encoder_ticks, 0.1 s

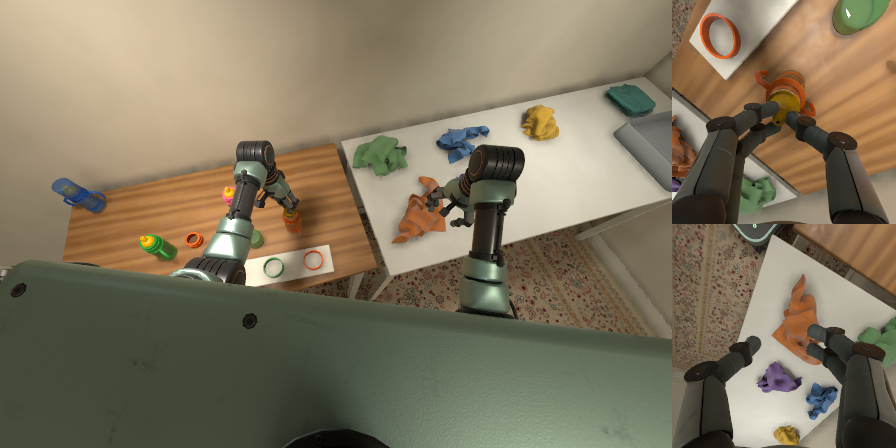R joints 10 3 106 4 -112 -49, 469 -245 248, 7 2 -100, 64 77 6, 51, tips 0 -35 145, 12 33 146, -12 34 146. L joints 16 2 78 11 -96 -113, 496 213 142, -4 -16 -99, 40 90 -17, 4, tips 0 10 145, 12 -13 146, -12 -10 146. Torso joints 930. Base. Camera 115 7 874, 42 5 -91, 12 -99 0
2157,2079,3255,2095,778,1489,51,0,-35,145,12,33,146,-12,34,146,2226,2070,2938,2177,957,758,4,0,10,145,12,-13,146,-12,-10,146,930,0,0,2048

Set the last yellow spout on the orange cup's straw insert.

2157,2078,3254,2094,778,1489,52,0,-35,145,12,34,146,-12,34,146,2225,2069,2931,2174,964,758,0,0,5,143,12,-8,145,-12,-6,145,930,0,0,2048
